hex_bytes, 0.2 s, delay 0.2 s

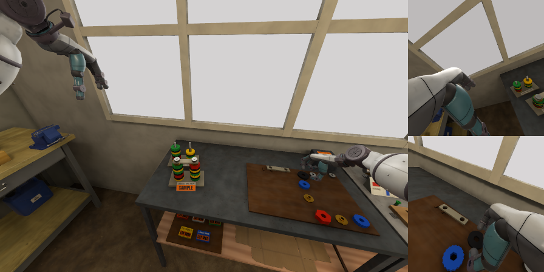R 582 611 602, -29 96 -3, -10 0 99, 34, tips 23 21 139, 23 95 140, 9 55 92. L -399 131 540, 0 100 0, 7 0 -100, 119, tips 22 14 152, 30 -130 154, 6 -130 154. Base. Camera 661, 0 52 86, 100 0 0

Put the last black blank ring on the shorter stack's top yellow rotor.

7D384887E800800800B7A800800800800800800800800800800800800800800800000800800800800800800800800800800800800
